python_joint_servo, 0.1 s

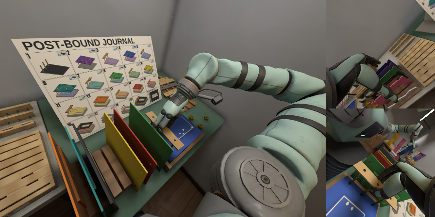R joints 101 124 -78 137 -46 73 88, 328 -251 134, -3 19 -98, -3 98 19, 23, tips 14 22 104, 17 57 105, 3 57 105. L joints 91 105 -31 134 131 -105 92, 430 270 233, 0 0 -100, -100 0 0, 81, tips 13 10 103, 18 -89 104, 3 -90 105. Torso joints 111. Base. Head -44 32. Camera 221 -63 412, 41 -59 -69, -66 -72 22
right.servo_j([1.759, 2.166, -1.370, 2.387, -0.806, 1.271, 1.539])
right.gripper.move(0.023)
right.move_thumb(0.014, 0.022, 0.104)
right.move_index(0.017, 0.057, 0.105)
right.move_middle(0.003, 0.057, 0.105)
left.servo_j([1.594, 1.834, -0.545, 2.333, 2.291, -1.834, 1.613])
left.gripper.move(0.081)
left.move_thumb(0.013, 0.010, 0.103)
left.move_index(0.018, -0.089, 0.104)
left.move_middle(0.003, -0.090, 0.105)
torso.move(0.111)
base.move(0.000, 0.000, 0.000)
head.move(-0.772, 0.550)

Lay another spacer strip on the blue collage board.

right.servo_j([1.751, 2.162, -1.378, 2.394, -0.813, 1.260, 1.514])
right.gripper.move(0.008)
right.move_thumb(0.015, 0.039, 0.098)
right.move_index(0.017, 0.048, 0.102)
right.move_middle(0.003, 0.049, 0.103)
